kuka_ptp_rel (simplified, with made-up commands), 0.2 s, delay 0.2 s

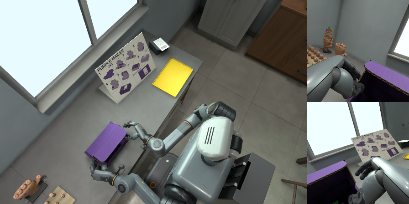R joints 10 27 -72 110 -54 -81 150, 452 11 123, 71 44 -54, 62 -76 19, 52, tips 16 13 124, 27 81 125, 6 81 125, -16 81 121. L joints -32 12 -16 120 -44 -24 111, 484 236 122, 73 -43 -54, -59 -78 -19, 3, tips 18 -35 123, 24 -58 125, 6 -51 124, -13 -54 120. Torso joints 685. Camera 189 248 1232, 19 -40 -90, -83 -55 6

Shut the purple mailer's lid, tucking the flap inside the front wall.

R: PTP_REL {A1 2.78, A2 5.89, A3 2.51, A4 11.20, A5 9.81, A6 -2.00, A7 -15.57}
R: GRIP(51.7)
L: PTP_REL {A1 0.08, A2 0.15, A3 0.28, A4 -0.28, A5 0.34, A6 0.28, A7 0.10}
L: GRIP(0.0)
L: SET_thumb({thumb_x -1.0, thumb_y -0.2, thumb_z -0.2})
